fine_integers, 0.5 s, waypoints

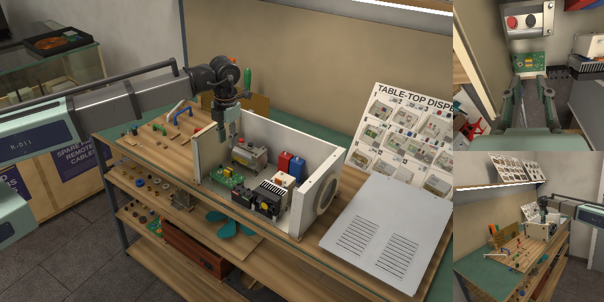R 675 -330 179, 2 0 -100, -5 -100 0, 30. Base. Camera -33 -926 829, 61 52 -60, 63 -77 -2
67461,-33019,17889,31380,-710,318,2997,0,0,0

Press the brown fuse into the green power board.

66745,-24083,27229,31240,-2523,1047,2297,-22,2,0
